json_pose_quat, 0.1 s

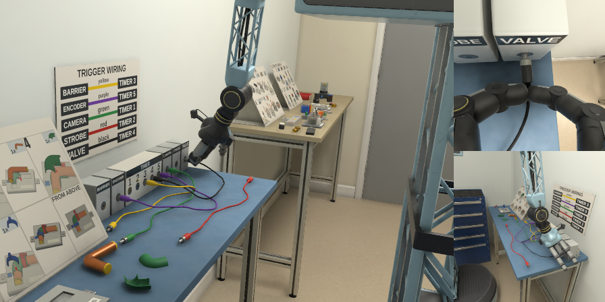R 593 -558 900, 48 -18 -86, -15 -98 12, 0, tips 0 -13 157, 30 121 160, 0 7 159, -30 120 161. Camera 48 921 1350, 28 -93 -25, -95 -30 6
{"arm": {"position": [0.593, -0.558, 0.900], "rotation": [0.080, 0.962, -0.056, 0.254], "gripper": 0.000, "thumb": [0.000, -0.013, 0.157], "index": [0.030, 0.121, 0.160], "middle": [0.000, 0.007, 0.159], "ring": [-0.030, 0.120, 0.161]}}

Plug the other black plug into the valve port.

{"arm": {"position": [0.594, -0.558, 0.900], "thumb": [0.000, -0.010, 0.156], "index": [0.030, 0.116, 0.164], "middle": [0.000, 0.002, 0.156], "ring": [-0.030, 0.119, 0.162]}}
